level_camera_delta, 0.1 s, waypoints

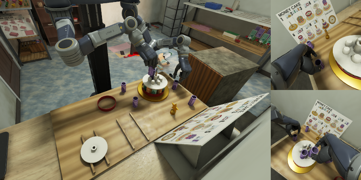R 111 403 632, 22 97 14, 66 -4 -75, 12, tips 15 27 124, 15 64 125, 7 45 62, -10 43 56, -22 42 51. L 292 512 654, -23 96 -13, -36 4 93, 22, tips 15 -21 124, 15 -73 125, 7 -43 73, -10 -40 66, -21 -40 59. Base. Camera 607, 3 69 73, 100 -5 0

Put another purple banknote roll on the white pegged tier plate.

R500526500500500499488t501514496i502486496m500500500r500500500l500500500 L500515500501501499498t500498499i500502499m500500501r500501500l500500499 B500499500
